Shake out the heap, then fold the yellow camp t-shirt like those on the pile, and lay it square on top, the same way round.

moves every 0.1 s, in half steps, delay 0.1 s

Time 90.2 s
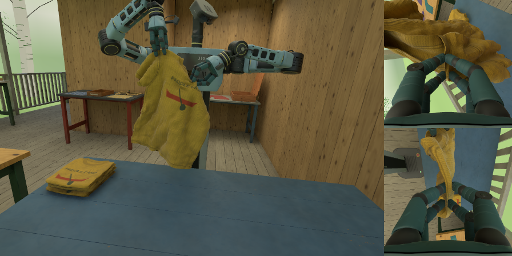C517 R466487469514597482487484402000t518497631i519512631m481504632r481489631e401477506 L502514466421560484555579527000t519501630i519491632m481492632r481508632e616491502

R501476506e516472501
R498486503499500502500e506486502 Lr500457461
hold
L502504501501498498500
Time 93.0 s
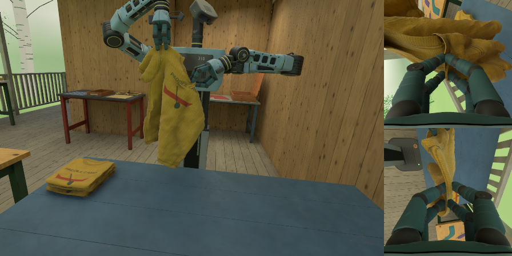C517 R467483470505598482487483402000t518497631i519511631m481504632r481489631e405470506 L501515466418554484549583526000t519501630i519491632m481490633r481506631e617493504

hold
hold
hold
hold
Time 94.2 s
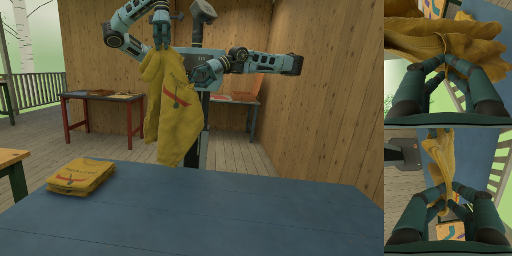C517 R467483470505598482487483402000t518497631i519511631m481504632r481489631e405470506 L500516466418554484549583526000t519501630i519491632m481490633r481506631e616493503

L451512507
L454510507
L464508506
R499496504 L474506506i500545461m500546460r500458462
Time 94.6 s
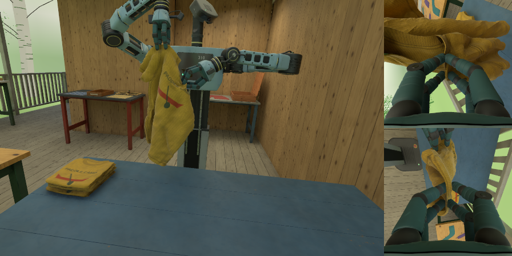C517 R466483470506598482487483402000t518497631i519511631m481504632r481489631e404469506 L491517467418555484550583527000t519501630i519491632m481490633r481506632e610491496

L485504504t500482487i500535474m500536473r500468475
Lt500504498i500509493m500510492r500493493
L498502503t500520501i500489499m500489498r500514499
Lt500522502i500484500m500486499r500518500
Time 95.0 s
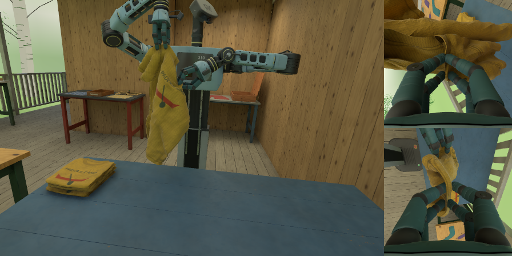C517 R466483470506598482487483402000t518497631i519511631m481504632r481489631e404469507 L488518467418555484550583527000t519502629i519491632m481490632r481507631e607491493

Lt500521501i500482500m500485500r500520501
Lt500508500i500490500m500491500r500511501
Lt500501500i500497500m500497500r500503500
Li500501500r500499500
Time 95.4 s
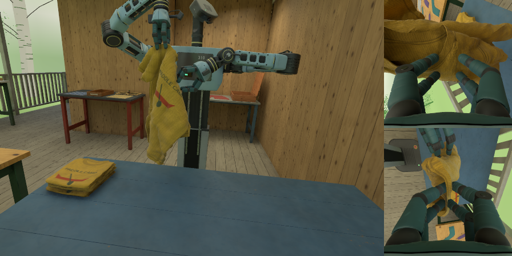C517 R466482470507598482487483402000t518497631i519511631m481504632r481489631e404469507 L488518467418555484550582527033t519526631i519476631m481476631r481524631e607491493

Lm500501500
hold
Lr500499500
hold
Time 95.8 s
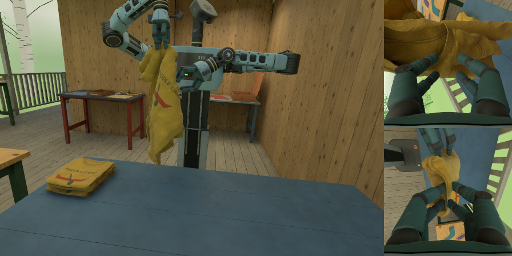C517 R466482470507598482487483402000t518497631i519511631m481504632r481489631e404469507 L488518467418555484550582527031t519523631i519477631m481476631r481524631e607491493

hold
hold
hold
hold
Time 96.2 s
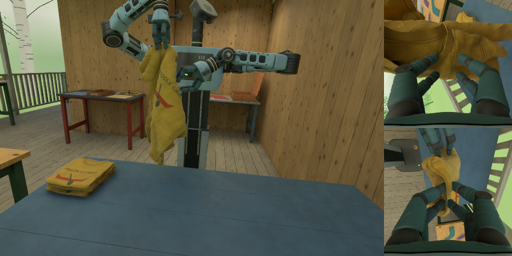C517 R466482470507598482487483402000t518497631i519511631m481504632r481489631e404469507 L488518467418555484550582527031t519523631i519477631m481476631r481523631e607491493

L498498503
hold
hold
hold
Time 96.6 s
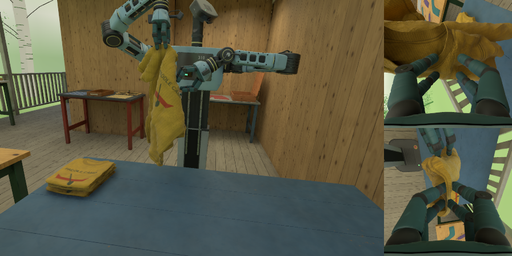C517 R466482470507598482487483402000t518497631i519511631m481504632r481489631e404469507 L488518467418555484550582527031t519523631i519477631m481476631r481523631e607491493

hold
hold
hold
hold
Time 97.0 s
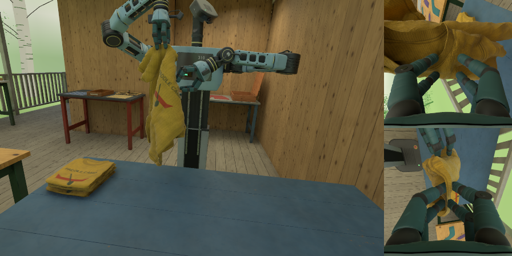C517 R466482470507598482487483402000t518497631i519511631m481504632r481489631e404469507 L487518467418555484550582527031t519523631i519477631m481476631r481523631e607491493

hold
hold
hold
Le501512498
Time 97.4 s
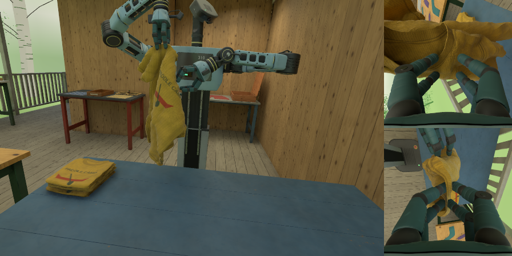C517 R466482470507598482487483402000t518497631i519511631m481504632r481489631e404469507 L487518467418555484550582527031t519523631i519477631m481476631r481523631e607491493

Re500500500 Le497536498
Le491560496
Le490576498
Le481584499
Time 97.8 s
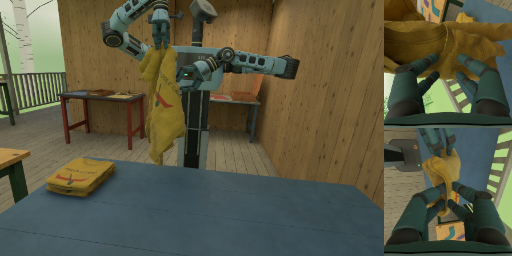C517 R466482470507598482487483402000t518497631i519511631m481504632r481489631e404469507 L487518467418555484550582527031t519523631i519477631m481476631r481523631e607496493

Le479586502
Le472588505
Le465590508
Le456594511
